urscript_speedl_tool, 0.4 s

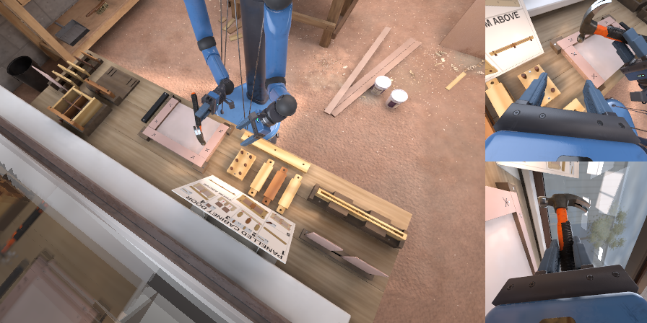R -251 822 522, -50 -19 -85, 23 -97 9, 28. L -60 812 419, -75 64 -17, -22 0 97, 70. Base. Camera 1739, -7 93 35, 100 7 0

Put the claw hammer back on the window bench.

speedl(in_tool([0.002, -0.006, 0.001, -0.01, 0.00, 0.02]), a=5) # right
rq_move(254) # right
speedl(in_tool([0.000, 0.001, 0.000, 0.01, -0.01, 0.00]), a=5) # left
rq_move(65) # left
set_base([0.000, 0.000, 0.000])
